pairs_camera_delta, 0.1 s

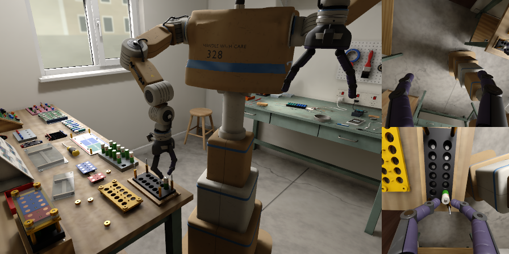R -95 173 889, 1 93 38, 72 -27 64, 20, tips 0 -19 146, 0 18 147. L 312 -92 589, 0 93 37, -90 -16 40, 126, tips 0 75 146, 0 -74 147. Base. Camera 1371, 0 -93 -36

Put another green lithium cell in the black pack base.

R: position x=-9 y=-37 z=-2 rotation rx=+0.1 ry=+1.4 rz=+0.6 grip=+2 thumb thumb_x=+0 thumb_y=-1 thumb_z=+0 index index_x=+0 index_y=+1 index_z=+0 | L: position x=+0 y=+0 z=+0 | base forward=+0 left=+0 turn_left=+0.0
